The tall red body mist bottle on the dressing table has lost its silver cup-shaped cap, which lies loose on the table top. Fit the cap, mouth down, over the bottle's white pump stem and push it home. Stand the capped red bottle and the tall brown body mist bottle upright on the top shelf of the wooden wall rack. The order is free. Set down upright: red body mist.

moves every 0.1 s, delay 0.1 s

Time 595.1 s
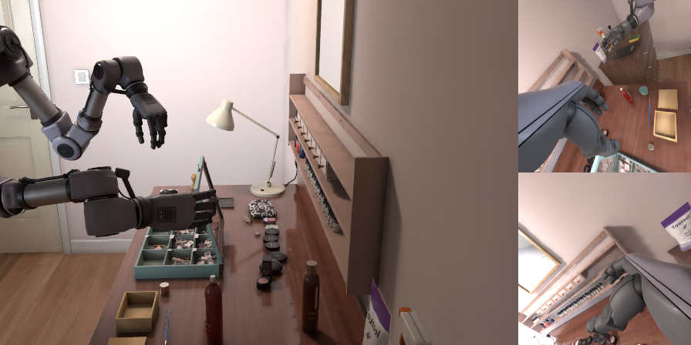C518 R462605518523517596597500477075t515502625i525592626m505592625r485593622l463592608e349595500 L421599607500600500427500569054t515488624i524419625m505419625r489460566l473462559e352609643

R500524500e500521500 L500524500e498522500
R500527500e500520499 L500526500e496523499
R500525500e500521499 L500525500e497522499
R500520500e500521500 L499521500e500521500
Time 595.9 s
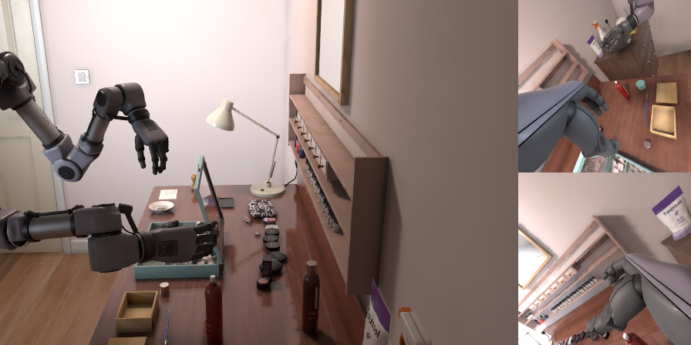C518 R462623517523517596597500477075t515502625i525592626m505592625r485593622l463592608e349611499 L421617607500600500427500569054t515488624i524419625m505419625r489460566l473462559e351625643

R500521500e500522500 L500521500e501521500
R500522500e500522500 L500522500e500522500
R500520500e500521500 L500521500e501521500
R500522500e500521500 L500522500e499521500
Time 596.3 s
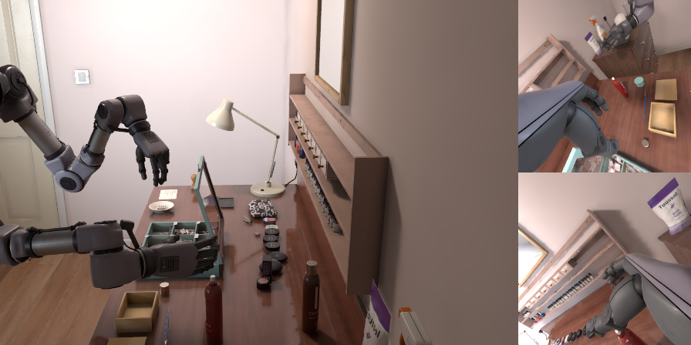C518 R462633517523517596597500477075t515502625i525592626m505592625r485593622l463592608e349622499 L421627607500600500427500569054t515488624i524419625m505419625r489460566l473462559e351636643

R500521500e500521500 L500521500e500521500
R500521500e500521500 L500521500e501521500
R500520500e500521500 L500519500e501521500
R500522500e500521500 L500521500e500521500
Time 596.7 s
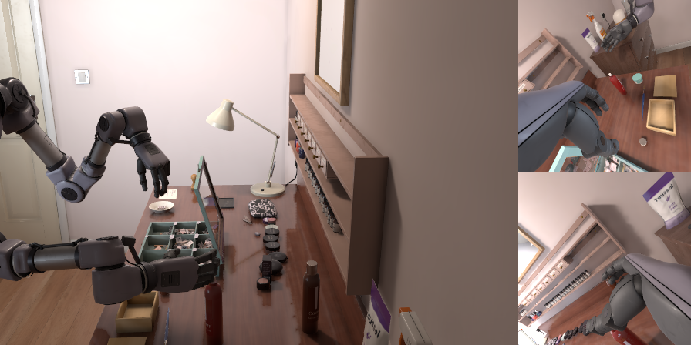C518 R462641518523517596597500477075t515502625i525592626m505592625r485593622l463592608e349629499 L421635607500600500427500569054t515488624i524419625m505419625r489460566l473462559e351643643

R500521500e500521500 L500521500e500521500
R500520500e500521500 L500521500e500521500
R500520500e500521500 L500520500e501521500
R500521500e500521500 L500521500e500521500
